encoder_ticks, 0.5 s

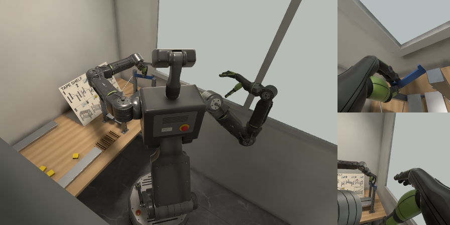R joints 155 139 -63 135 144 -95 27, 121 -319 1246, 40 65 -64, 82 6 58, 96, tips 15 -12 123, 21 106 124, 4 106 125, -13 107 122, -28 104 102. L joints 87 28 -86 90 59 -61 43, 592 47 1026, 8 0 -100, -91 42 -7, 0, tips 15 -39 124, 24 -53 125, 7 -53 125, -10 -43 56, -22 -42 51. Torso joints 456. Base. Camera -661 221 1863, 69 -22 -69, -23 -97 8
3814,3625,1330,3585,3684,970,2354,96,15,-12,123,21,106,124,4,106,125,-13,107,122,-28,104,102,3042,2368,1067,3066,2724,1348,2533,0,15,-39,124,24,-53,125,7,-53,125,-10,-43,56,-22,-42,51,456,0,0,2048

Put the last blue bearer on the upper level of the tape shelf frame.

3814,3625,1330,3585,3684,970,2354,96,15,-12,123,21,106,124,4,106,125,-13,107,122,-28,104,102,3037,2378,1070,3068,2738,1369,2493,0,17,-52,119,23,-47,123,6,-47,122,-10,-42,56,-22,-42,51,456,0,0,2048
